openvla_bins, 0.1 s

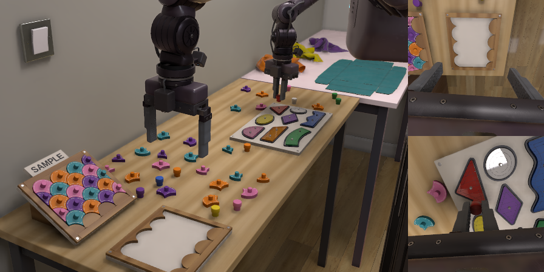R 266 -142 1665, -2 92 40, 74 28 -62, 18. L -52 13 896, -1 91 40, 84 23 -49, 110. Base. Camera 609, 1 -92 -40

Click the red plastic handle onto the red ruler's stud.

130 128 132 128 128 128 1 128 128 128 128 128 128 255 128 128 128
